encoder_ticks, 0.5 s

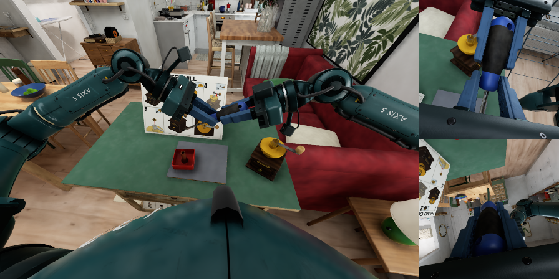R joints 74 51 -68 120 -66 43 -31, 399 -11 1171, 4 91 -42, -100 5 0, 33. L joints 69 46 -58 116 -72 61 -27, 400 25 1159, -1 -82 -58, -100 1 0, 27. Torso joints 469. Base. Head 5 48. Camera 108 7 1395, 67 6 -74, 9 -100 0
2887,2631,1276,3410,1300,2539,1695,33,2837,2575,1384,3373,1228,2740,1738,27,469,0,0,2048,2104,2595

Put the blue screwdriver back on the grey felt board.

2887,2631,1276,3410,1300,2539,1695,56,2838,2575,1383,3373,1227,2741,1739,0,469,0,0,2048,2104,2594
